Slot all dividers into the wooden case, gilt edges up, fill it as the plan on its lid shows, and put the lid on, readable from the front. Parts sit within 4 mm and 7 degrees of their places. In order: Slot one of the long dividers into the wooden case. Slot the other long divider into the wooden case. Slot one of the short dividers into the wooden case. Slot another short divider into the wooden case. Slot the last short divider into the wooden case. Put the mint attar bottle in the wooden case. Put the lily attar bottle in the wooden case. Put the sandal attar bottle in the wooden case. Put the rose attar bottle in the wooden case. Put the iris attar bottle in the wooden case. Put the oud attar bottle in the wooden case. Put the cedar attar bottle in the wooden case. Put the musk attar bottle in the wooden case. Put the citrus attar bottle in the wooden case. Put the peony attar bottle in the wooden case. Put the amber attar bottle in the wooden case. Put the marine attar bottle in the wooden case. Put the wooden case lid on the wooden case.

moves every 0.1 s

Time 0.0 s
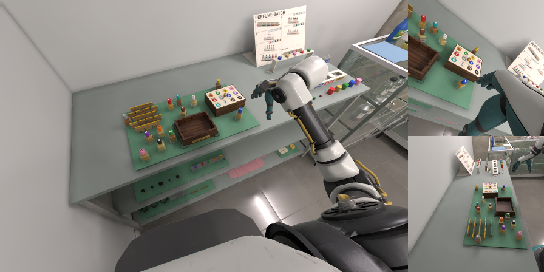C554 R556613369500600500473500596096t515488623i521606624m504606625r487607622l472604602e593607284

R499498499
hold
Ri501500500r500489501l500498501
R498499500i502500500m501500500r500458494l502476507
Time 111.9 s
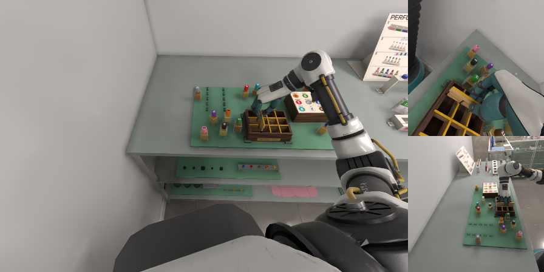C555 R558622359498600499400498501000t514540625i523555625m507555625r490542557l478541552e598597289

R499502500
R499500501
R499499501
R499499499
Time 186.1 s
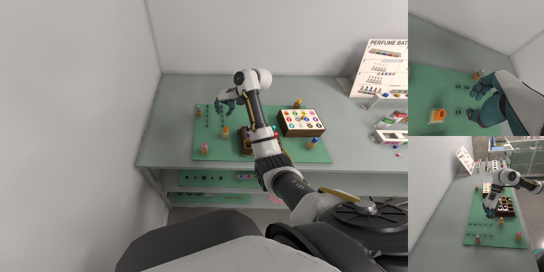C553 R522639388499600499415500553022t515528625i524566626m507566626r490540566l479539559e548614303

R451505534501512499500
R453505533502512499500
R454507531502513499500
R462507526502512499500
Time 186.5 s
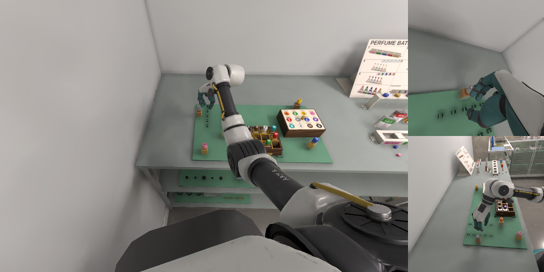C553 R503641402500600499426500567022t515528625i524566626m507566626r490540566l479539559e529606310

R473508518502511499500
R485506511502509500500
R494504504501505500500
hold
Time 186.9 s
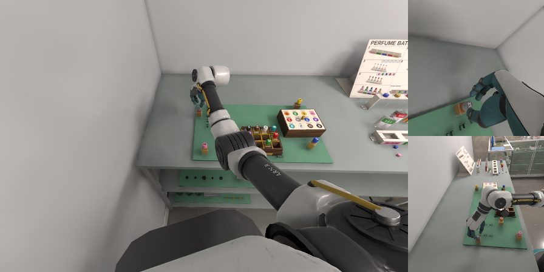C553 R496644407500600500434500575022t515529625i524566626m507566626r490540566l479539559e523601312

hold
hold
hold
hold
R500504499500501500500t500497500i500502500m500502500
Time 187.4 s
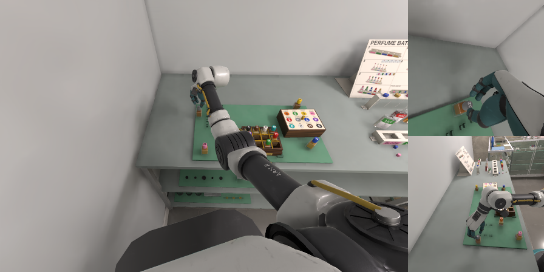C553 R496644407500600500434500575022t515528625i524566626m507566626r490540566l479539559e523601312

R501510499500502500500
R501515499500502500500
R500515498
R499509499500501500500
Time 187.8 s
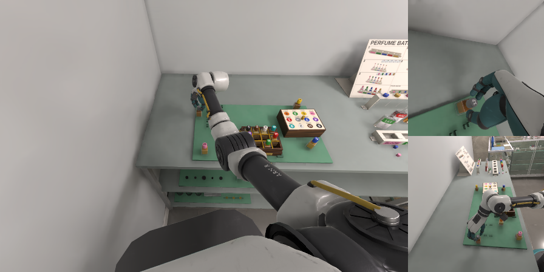C553 R496650407500600500436500576027t514526625i524568626m507567626r490540566l479539559e523601312

R499503498
R499498499
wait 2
Rt501506500i500492500m500494500
hold
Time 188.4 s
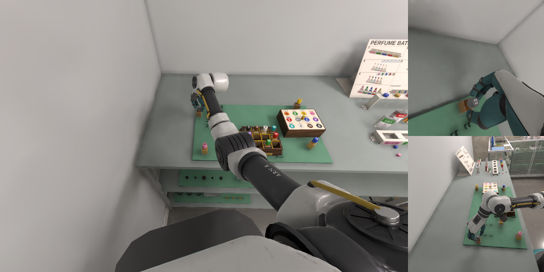C553 R496651407500600500436500577024t515527625i524566626m507566626r490540566l479539559e523601311

Rt500506500i500492499m500494500
Rt500505500i500492499m500494500
Rt500502500i500496500m500494500
Rt500503499i499498499m500498499
